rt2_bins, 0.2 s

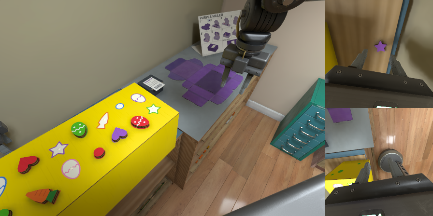R 437 -363 350, 0 0 -100, -81 -59 0, 50. L 619 456 110, -1 0 -100, 92 39 -1, 63. Base. Head -18 47. Camera 127 -23 674, 65 -21 -73, -31 -95 0

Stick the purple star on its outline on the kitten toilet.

0 128 128 128 128 128 128 139 127 129 117 128 128 128 109 128 128 128 128 128
